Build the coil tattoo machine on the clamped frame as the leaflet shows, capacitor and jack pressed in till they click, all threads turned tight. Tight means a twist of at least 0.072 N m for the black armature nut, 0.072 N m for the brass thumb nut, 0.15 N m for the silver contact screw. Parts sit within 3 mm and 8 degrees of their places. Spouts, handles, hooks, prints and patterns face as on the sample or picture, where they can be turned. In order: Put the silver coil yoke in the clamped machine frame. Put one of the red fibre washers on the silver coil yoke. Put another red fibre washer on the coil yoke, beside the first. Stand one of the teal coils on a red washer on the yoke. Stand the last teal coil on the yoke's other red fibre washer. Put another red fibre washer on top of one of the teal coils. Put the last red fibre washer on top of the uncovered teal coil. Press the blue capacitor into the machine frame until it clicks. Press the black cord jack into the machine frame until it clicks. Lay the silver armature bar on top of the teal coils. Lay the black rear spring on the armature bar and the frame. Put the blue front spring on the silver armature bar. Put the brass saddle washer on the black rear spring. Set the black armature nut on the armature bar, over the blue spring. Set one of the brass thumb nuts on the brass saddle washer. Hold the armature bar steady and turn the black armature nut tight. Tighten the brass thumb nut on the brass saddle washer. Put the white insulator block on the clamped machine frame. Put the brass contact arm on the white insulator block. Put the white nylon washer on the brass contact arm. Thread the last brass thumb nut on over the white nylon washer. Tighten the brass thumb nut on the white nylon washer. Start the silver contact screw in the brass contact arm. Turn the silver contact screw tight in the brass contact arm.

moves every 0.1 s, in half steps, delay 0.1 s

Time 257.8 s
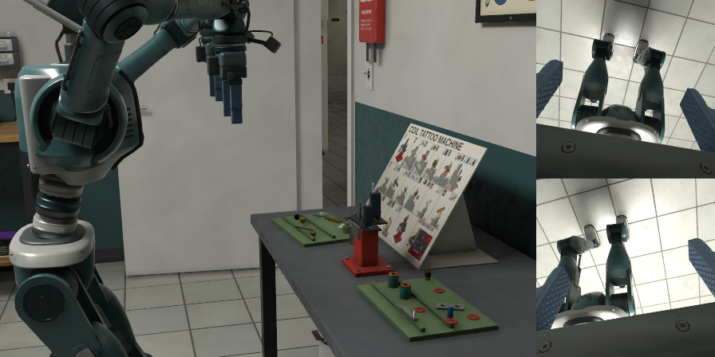C512 R481541582500600499519499402110e440490519 L468539656500600500520500402110e438498724

hold
B503498500
B512493500
B524487500
B536480500
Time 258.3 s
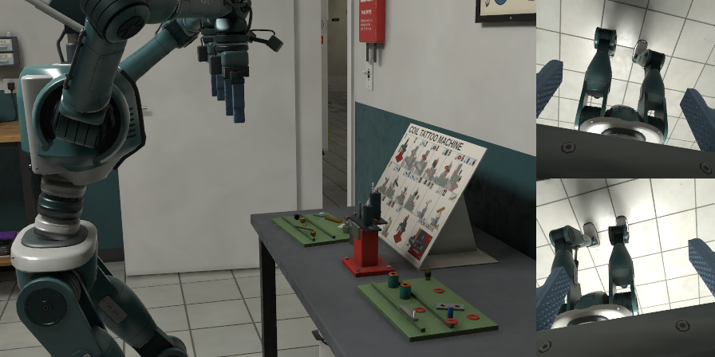C512 R483541581500600499519499402110e442490518 L471539655501600500520500402110e440498723

B546475500
B552471500
B555470500
B556469500
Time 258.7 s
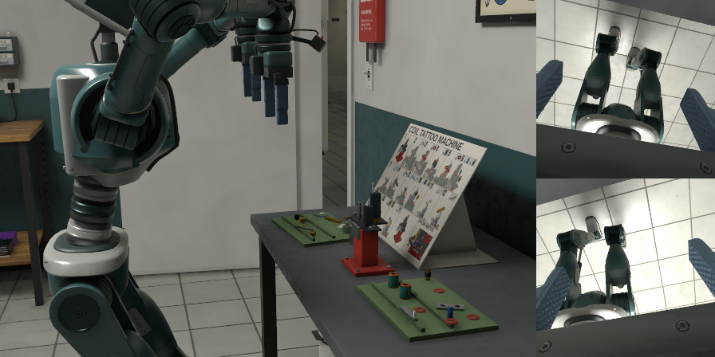C512 R505541574500600499519499402110e462490512 L493539648501600500520500402110e459498717

B553470499
B547473499
B539479500
B528485500
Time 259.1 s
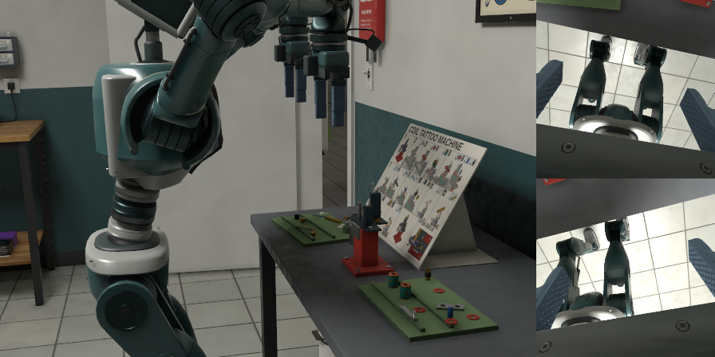C512 R529542565500600499518500402110e486490504 L517539640500600500520500402110e484498708

B517491500
hold
hold
hold
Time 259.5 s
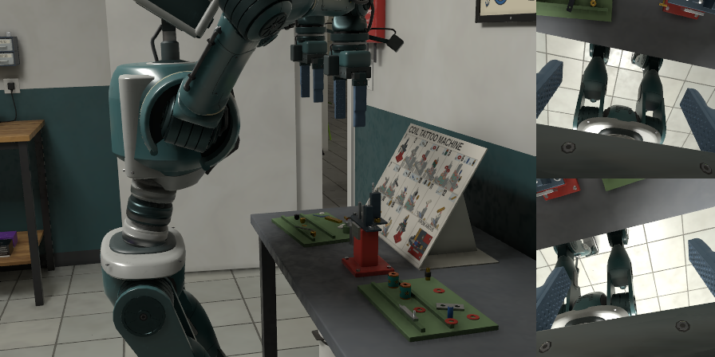C512 R536542563500600499518500402110e495490501 L524539638500600500520500402110e493498706

hold
hold
hold
hold
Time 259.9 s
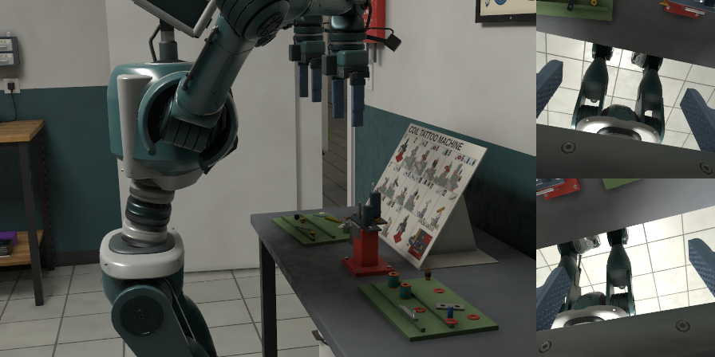C512 R535541564500600499518499402110e495490501 L523539638501600500520500402110e493498706

hold
R502500500
R508500497501500496500
R517500496503500490500
R525500493504500486500e489502492
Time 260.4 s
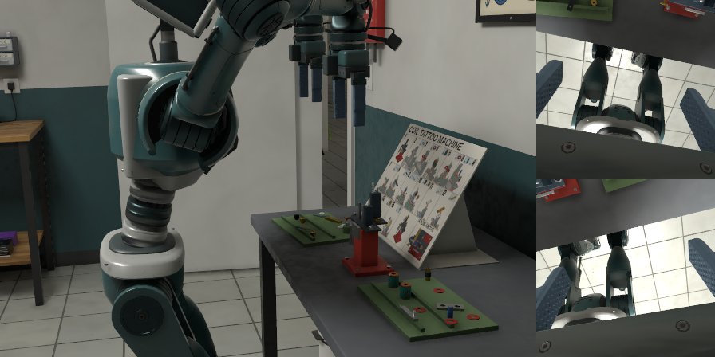C512 R537541563502600500518499402110e495490501 L523539638500600500520500402110e493498706

R534500490504498482500e483498492
R544498486505498476500e480502487
R553494483506496471500e478506481
R559490480507494465500e477510479
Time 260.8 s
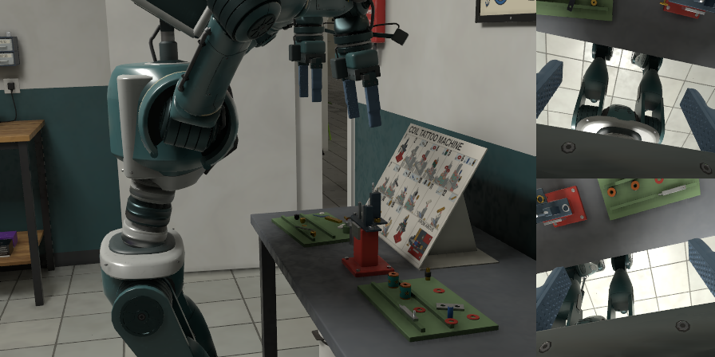C512 R546541560519598504520500402110e491491498 L523539638500600500520500402110e493498706

R568484475507492461500e473510478
R570480471506492456500e469512478
R575472468504488452500e467514475
R575464468501484448500e467520473
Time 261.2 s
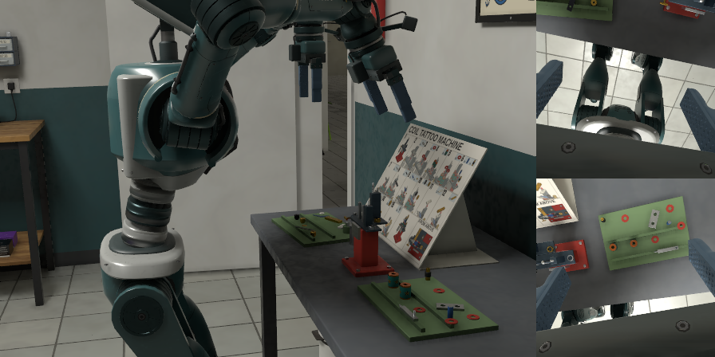C512 R561537554548587510526497404110e484493493 L523539638500600500520500402110e493498706

R571456467498482443500e467524473
R567450469496478441500e466528471
R558442472492474438500e466530471
R549438478488470436500e468536471
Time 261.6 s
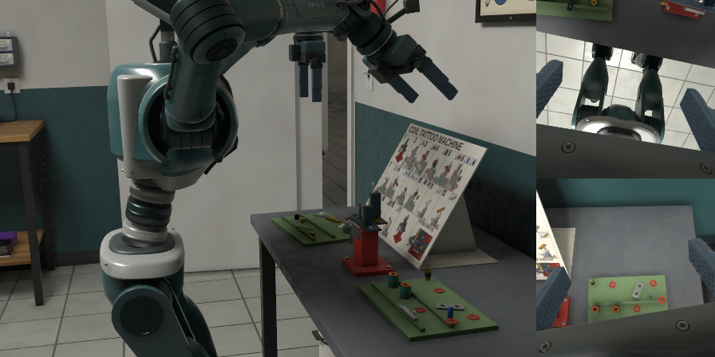C512 R575527547577561518537480409110e478499487 L523539638501600500520500402110e493498706

R534438488484468435500e471540472
R520440499479464435500e475544472
R509442507473462432500e479548473
R498448514465460431500e485552476
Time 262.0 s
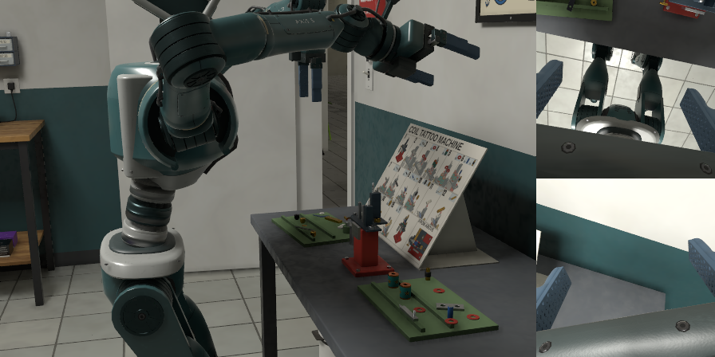C512 R581515546590529532542452423110e473505483 L523539638501600500520500402110e493498706

R491458519457462430500e493554479
R485470522449464429500e501560480
R480484526443468426500e508560483
R476496531439470425500e514556488
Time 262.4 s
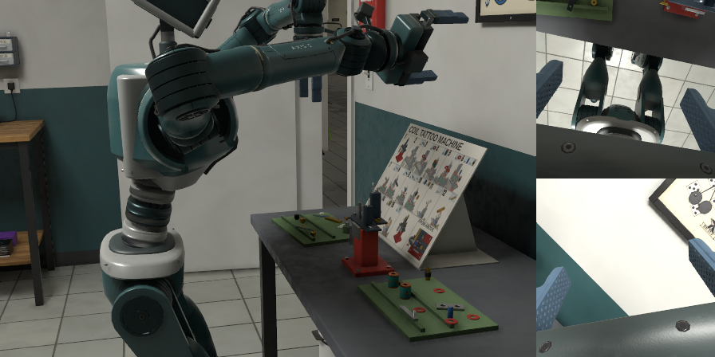C512 R579508550585497552524414456110e471516478 L523539638500600500520500402110e493498706

R470514542434468422500e519556491
R463530551434468422500e521554493
R458546557436466423500e529550498
R451562562436464423500e531550498
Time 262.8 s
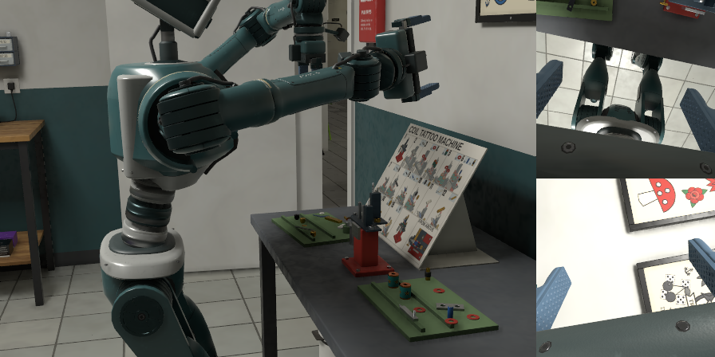C512 R572511559565486574476403502110e475528476 L523539638500600500520500402110e493498706

R447576564436462423500e532544502
R445590563435460425500
R446602557437456427500
R445612549439452427500e539532511 Le500500500
